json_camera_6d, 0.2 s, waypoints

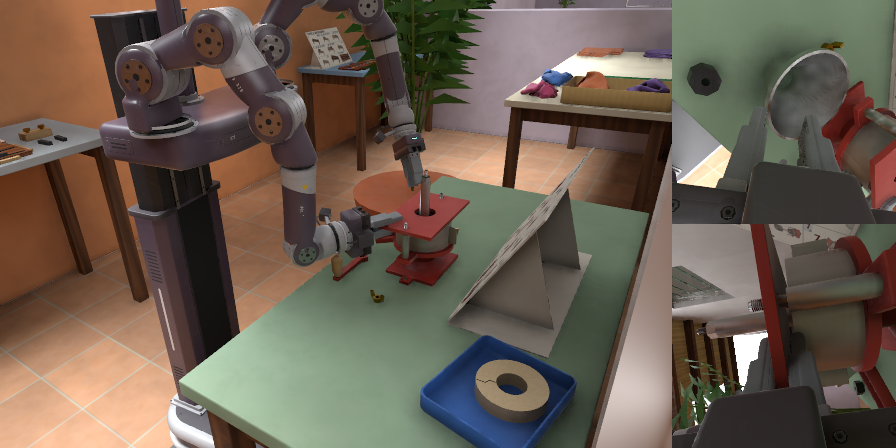R 131 -5 1090, 90 -24 36, 6 89 45, 12. L 219 -118 1358, 21 97 -6, 28 -12 -95, 29. Base. Camera 622, -4 -89 -44
{"right": {"position": [0.131, -0.005, 1.090], "rotation": [0.425, 0.381, -0.821, 0.061, 0.893, 0.446], "gripper": 0.012}, "left": {"position": [0.219, -0.118, 1.358], "rotation": [0.936, -0.188, 0.296, 0.277, -0.120, -0.953], "gripper": 0.029}, "base": [0.000, 0.000, 0.000]}

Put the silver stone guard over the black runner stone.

{"right": {"position": [0.130, -0.001, 1.093], "rotation": [0.429, 0.377, -0.821, 0.069, 0.892, 0.446], "gripper": 0.000}, "left": {"position": [0.219, -0.118, 1.358], "rotation": [0.936, -0.188, 0.296, 0.277, -0.119, -0.953], "gripper": 0.029}, "base": [0.000, 0.000, 0.000]}
